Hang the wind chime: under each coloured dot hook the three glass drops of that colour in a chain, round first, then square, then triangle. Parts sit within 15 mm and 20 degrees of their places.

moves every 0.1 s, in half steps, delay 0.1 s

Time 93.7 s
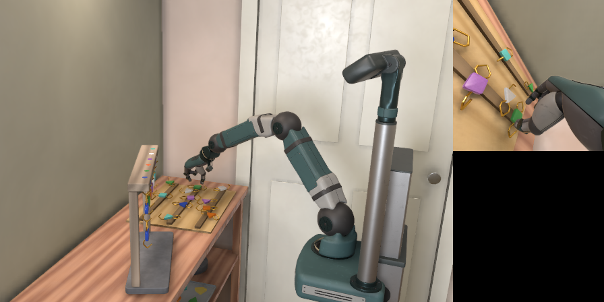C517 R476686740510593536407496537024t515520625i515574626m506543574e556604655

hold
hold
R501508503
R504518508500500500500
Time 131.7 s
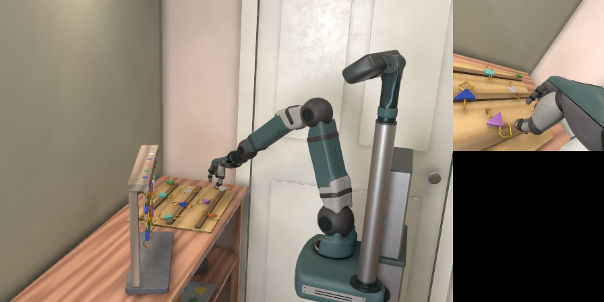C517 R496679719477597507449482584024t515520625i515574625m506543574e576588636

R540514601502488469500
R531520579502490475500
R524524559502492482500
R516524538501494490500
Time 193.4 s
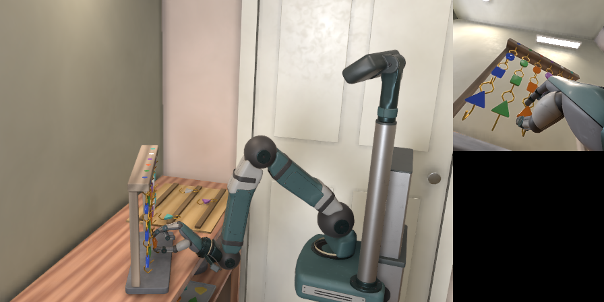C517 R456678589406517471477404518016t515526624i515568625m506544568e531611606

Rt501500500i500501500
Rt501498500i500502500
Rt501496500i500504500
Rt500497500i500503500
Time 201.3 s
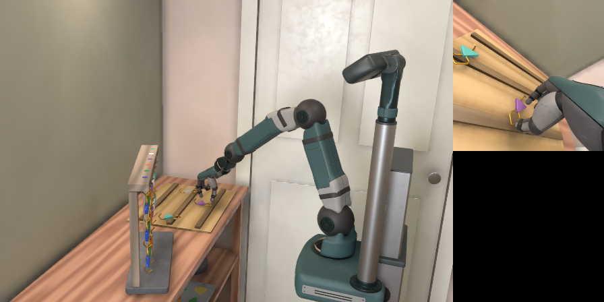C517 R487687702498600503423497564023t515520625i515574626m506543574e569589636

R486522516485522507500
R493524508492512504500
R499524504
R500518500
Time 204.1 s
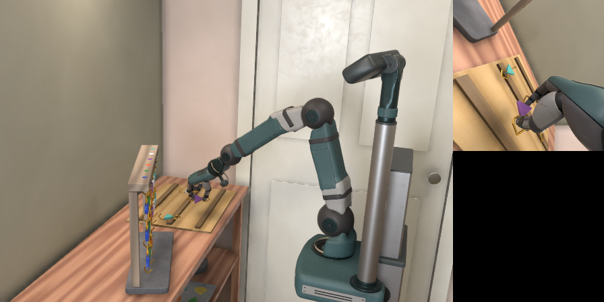C517 R481681682499592539400495508015t515526624i515568626m507543569e576585625

R485496410545432486500
R485496410548432485500
R484494407548432485500
R483494405546432484500
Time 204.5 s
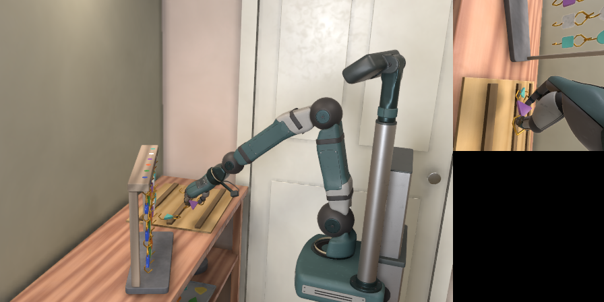C517 R478679663479573565411514456015t515526624i515568626m507543569e582584619

R483492405546432484500
R485492405544432484500
R488492409544432484500
R490494414547432483500
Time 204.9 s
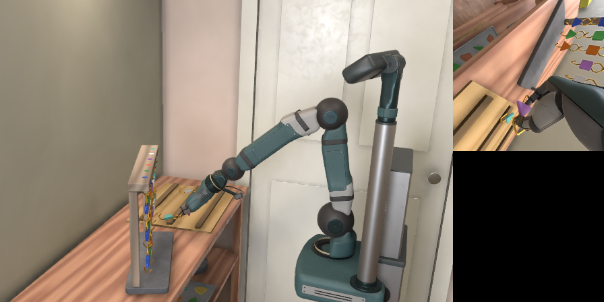C517 R474677645453554570443541429015t515526624i515568626m507543569e584583616

R493494417547432483500
R496492422545432482500
R499492425544432484500
R500494428544432484500
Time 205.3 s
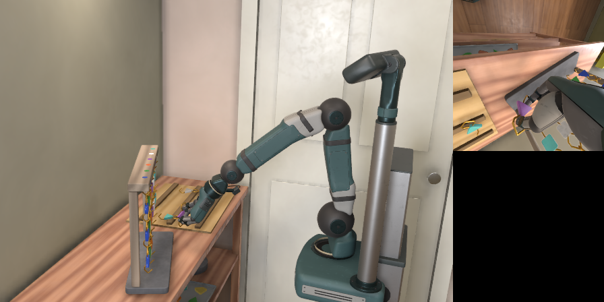C517 R472675630430542558480567428015t515526624i515568626m507543569e586583615

R499494432544432484500
R497494435542432483500
R495494441537438486500
R491494448532444488500
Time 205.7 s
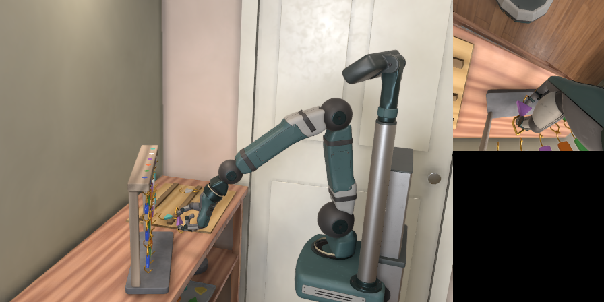C517 R471673616412537531519586453015t515526624i515568626m507543569e586583614

R484494456524454492500
R479496463519464494500
R479498476512476496500
R479498486507486498500
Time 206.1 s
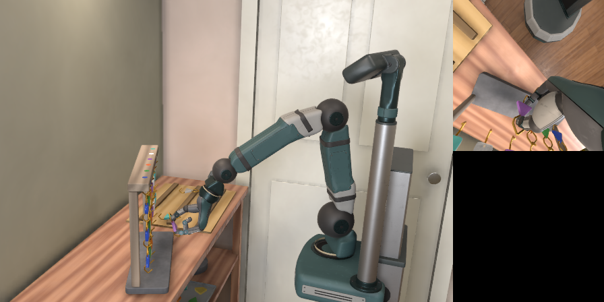C517 R468672606408539508537591479015t515526624i515568626m507543569e582584613

R485498495
hold
hold
hold
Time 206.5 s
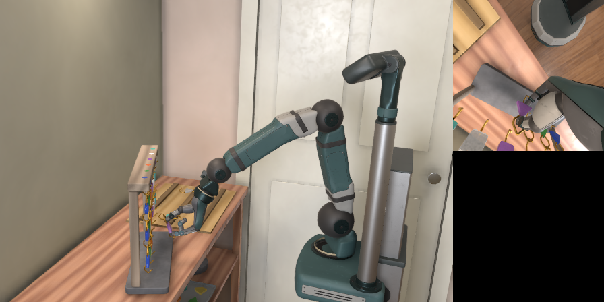C517 R465672604408540503539591485015t515526624i515568626m507543569e579584613

R494500500501500498500
R487502500
R481504500
R479504499
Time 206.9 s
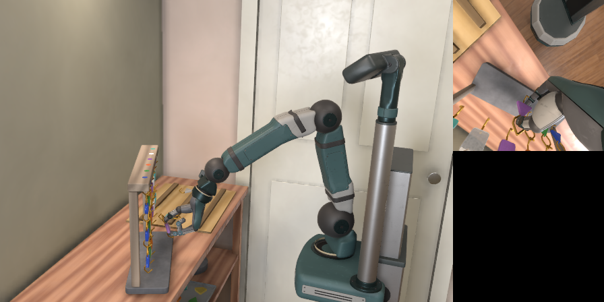C517 R463673603409541503540591485015t515526624i515568626m507543569e578584613

R479506499
R481510500499500504500
R481512500499500510500
R482514498497500514500
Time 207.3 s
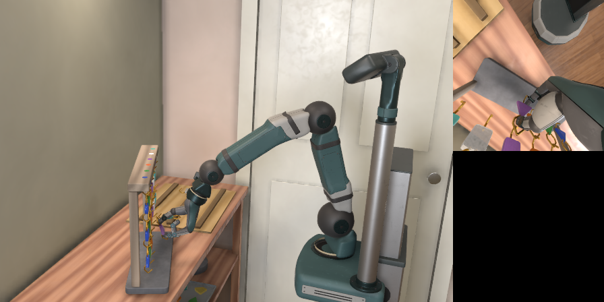C517 R459674603408539504538591485015t515526624i515568626m507543569e574585612

R484516498498500518500
R485516499496500522500
R487516500496500524500t499505499i501494499
R488516498496500524500
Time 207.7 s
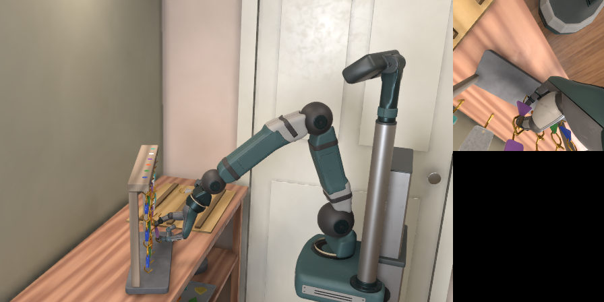C517 R455677603404526503525595483015t515526624i515568626m507543569e571586612

R490514499497500520500
R494508498499500515500
R498504499
R500502500499500502500
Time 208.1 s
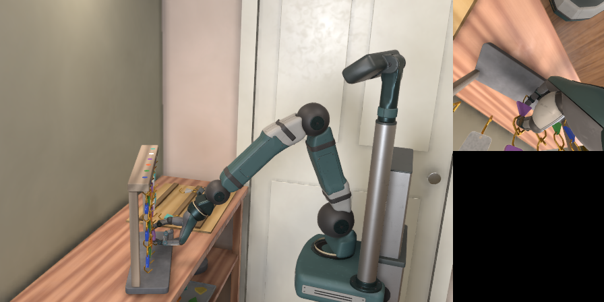C517 R453679603401514503513597481015t514526624i515568626m507543569e569587612

R500500500
hold
Rt500504499i501495499
Rt500501500i500498500
Rt500499500i500501500
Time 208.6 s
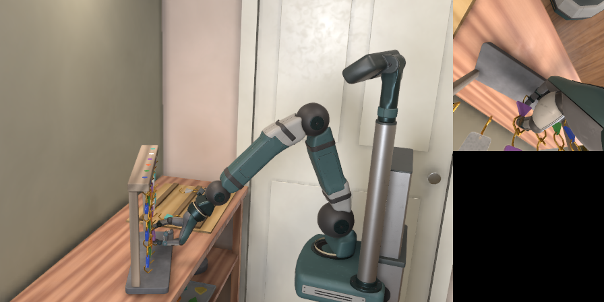C517 R453679603401514503513597481015t514525624i515568626m506543569e569587611

Rt500497500i500503500
Rt500496500i500504500
hold
Ri500502500
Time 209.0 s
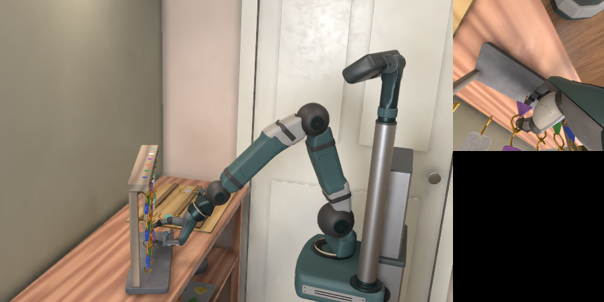C517 R453679603401514503513597481021t514522624i515572626m506543569e569587611

hold
hold
hold
hold
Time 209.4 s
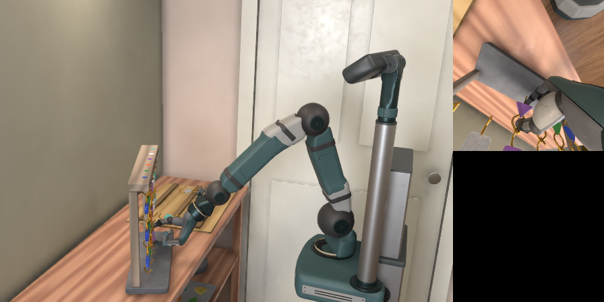C517 R453679603401514503513597481021t514522624i515573626m506543569e569587611

R509496499t500498500
R518492496500498500500
R534488493
R547490493500496500500
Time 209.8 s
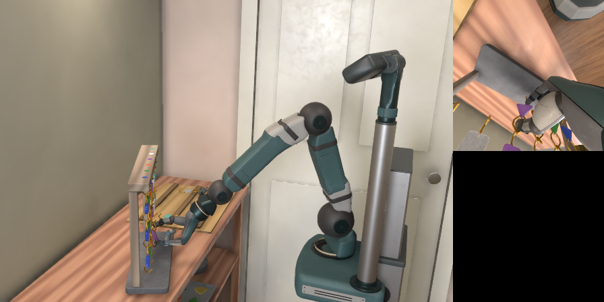C517 R456678602401514502513597481023t514521624i515573626m506543569e571586612

R560498494t501500500m500500501
R564506493500496500500t501501500m500500503
R553508493m500500504
R537506496500498500500m500500504
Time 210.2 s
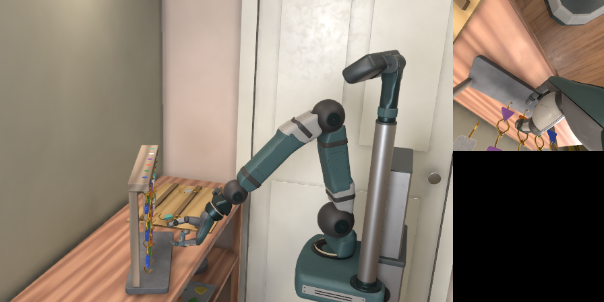C517 R469678600401513500513597481022t514521624i515573626m506543571e582584613

Rt501501500
R506500500
R500500500
Rm500500501
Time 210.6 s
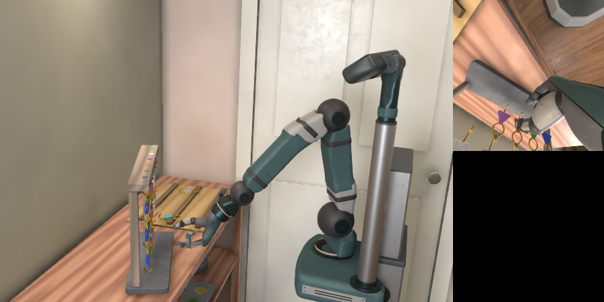C517 R471678600401513499513597481022t515521624i515573626m506543573e584583613

hold
R501500504500502500500t500499500i500501500
R500500517495508502500
R500500536488520504500
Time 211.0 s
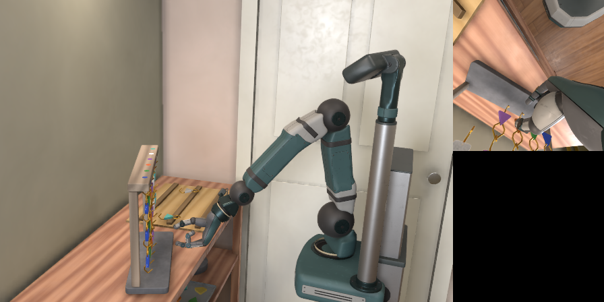C517 R471678601401513500513597481022t515521624i515573626m506543574e584583613

R498500561479532505500t500499500
R497500586472544507500
R496500607465554509500
R495498623460560511500
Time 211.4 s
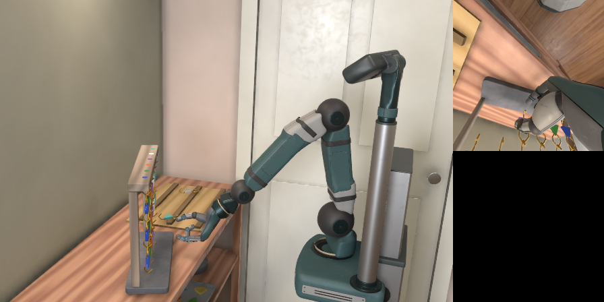C517 R471678615403511523502593463023t515520624i515574626m506543574e584583614

R494498631457564512500
R494496636455566514500
R494494638455564514500
R493492640456564516500
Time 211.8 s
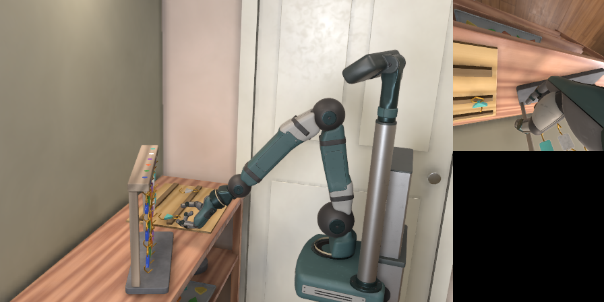C517 R470678646424518562468574441023t515520624i515574626m506543574e580584617

R493492640456562516500
R492492642456562516500
R492492643455562518500
R492494643455562518500
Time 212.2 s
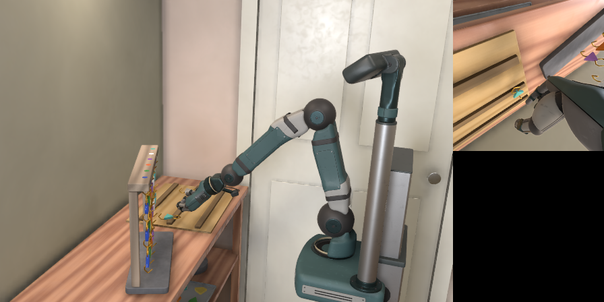C517 R469677671449531580439553441023t515520624i515574626m506543574e575585621

R494498644455560518500
R492502643456560516500
R492510643454558516500
R491516635455556512500
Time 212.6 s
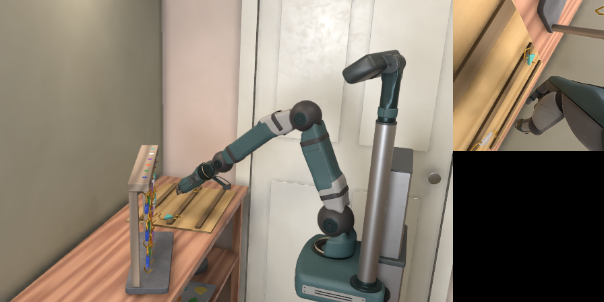C517 R469678699480554582412527460023t515520624i515574626m506543574e567589630

R492520618461548509500
R494522602469540508500
R497524582478530507500
R499524561486522504500
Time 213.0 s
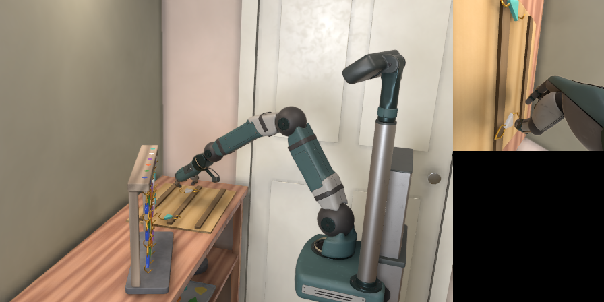C517 R468683722500573568402514486023t515520624i515574626m506543574e558596643

R501522539493512502500
R502516524497506501500
R500508511
hold
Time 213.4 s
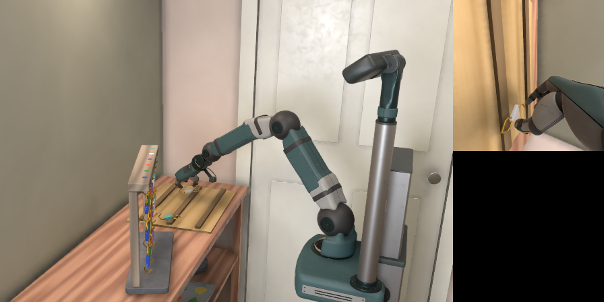C517 R468687729505577564401512493023t515520624i515574626m506543574e554601649

hold
R502502501
R502512507499500497500
R502520511496502494500
R503524516
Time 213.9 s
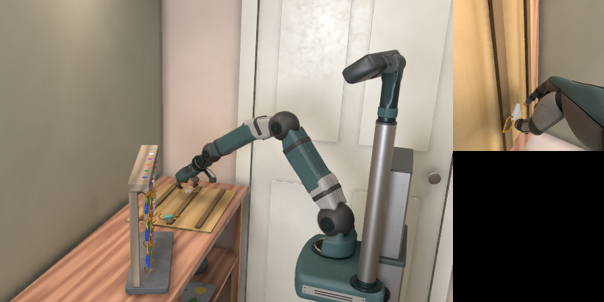C517 R468689730506577564401513493023t515520624i515574626m506543574e553602650

R503524516497502497500
R502518513498502499500
R501512509
hold
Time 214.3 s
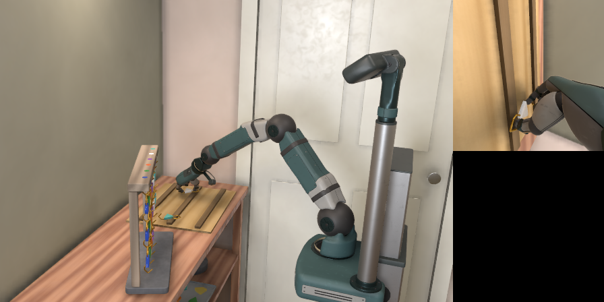C517 R469694733509578562401515495023t515520624i515574626m506543574e551605653

R502500501500500500500
R500500500t500506500i500493500
Rt500511500
Rt500507500i500493499
Rt500500499
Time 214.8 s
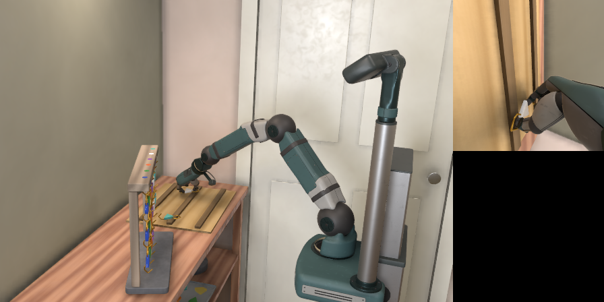C517 R469694733509578562401515495017t515524625i515569626m506543574e551605653

Rt501501499i501493498m500500499
Rt501503499m500500497
Ri500495499
Rt500505499m500500497
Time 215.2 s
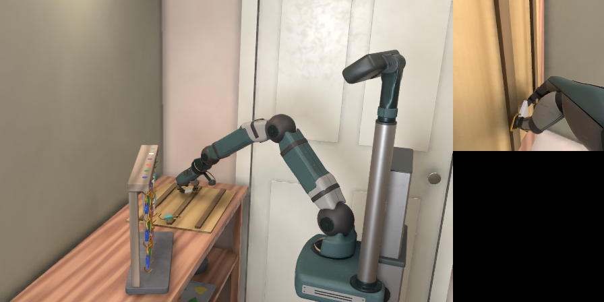C517 R469694733509578562401515495016t515524624i516567625m507543573e551605653

Rm500500497
Rt500504499
hold
R500498500
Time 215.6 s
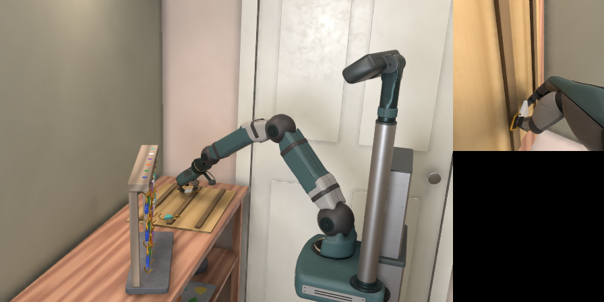C517 R469694733509578562401515495016t515524624i515567625m507543569e551605653

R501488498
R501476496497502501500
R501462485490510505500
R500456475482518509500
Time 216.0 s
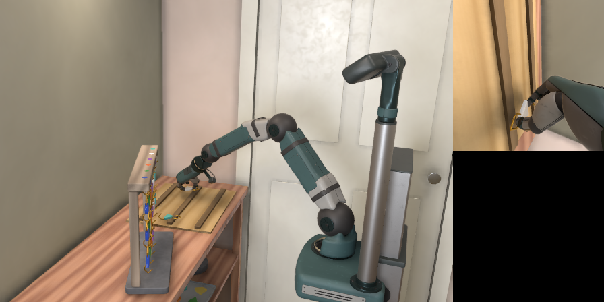C517 R469690732509579561401514496016t515524624i515567625m507543569e552604652

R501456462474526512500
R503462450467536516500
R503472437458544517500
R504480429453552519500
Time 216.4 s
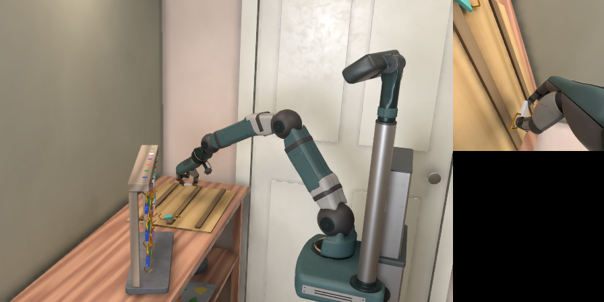C517 R470682721512592537402505519016t515525624i515567625m507543569e556599647

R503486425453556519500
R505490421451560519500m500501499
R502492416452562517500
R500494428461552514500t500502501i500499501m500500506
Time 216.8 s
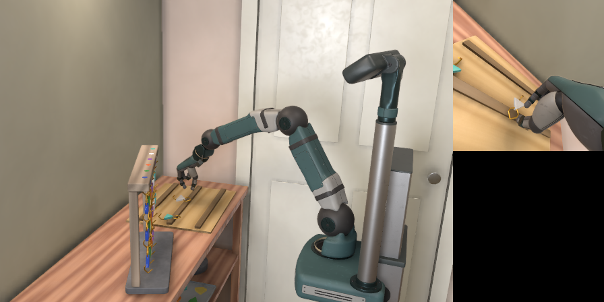C517 R470680706508600504414504552011t515528623i515563624m507544568e558596643

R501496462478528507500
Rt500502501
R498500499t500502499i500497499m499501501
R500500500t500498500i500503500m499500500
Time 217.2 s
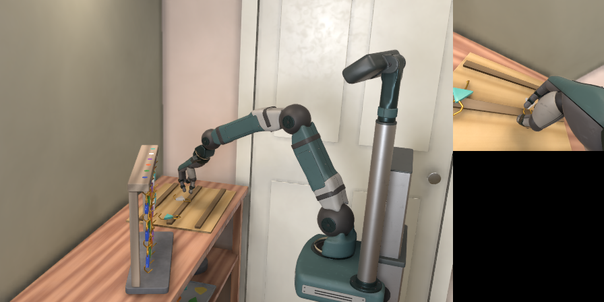C517 R470680698502599490425509565008t516530624i515563626m507543574e560594639

R503500503504494499500t500490500i500511500
R507504509511486500500
R512508515522474497500
R514510520531464496500
